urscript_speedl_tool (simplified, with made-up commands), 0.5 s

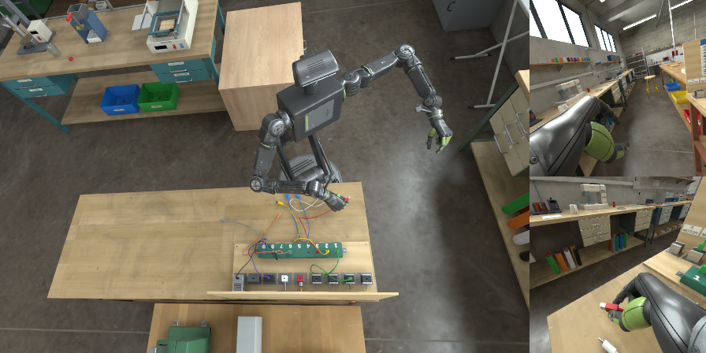R 212 1438 538, 49 81 33, 56 0 -83, 1, tips 16 36 125, 16 58 126, 7 45 63, -10 43 56, -22 42 51. L 627 1262 711, -20 78 -59, -42 47 77, 20, tips 15 -22 124, 15 -71 126, 7 -43 74, -10 -40 66, -21 -39 60. Base. Camera 1492, -13 89 44, 99 15 0

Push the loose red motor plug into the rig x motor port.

right: speedl(in_tool([0.106, 0.175, 0.004, -0.13, -0.66, 0.14]), a=5)
right: rq_move(255)
right: set_thumb([0.004, 0.017, -0.008])
right: set_index([0.004, -0.017, -0.008])
right: set_middle([0.000, 0.000, 0.000])
right: set_ring([0.000, 0.000, 0.000])
right: set_little([0.000, 0.000, 0.000])
left: speedl(in_tool([-0.002, 0.000, 0.001, 0.00, 0.00, 0.00]), a=5)
left: rq_move(201)
left: set_thumb([0.000, 0.000, 0.000])
left: set_index([0.000, 0.000, 0.000])
left: set_middle([0.000, 0.000, 0.000])
left: set_ring([0.000, 0.000, 0.000])
left: set_little([0.000, 0.000, 0.000])
set_base([0.000, 0.000, 0.000])
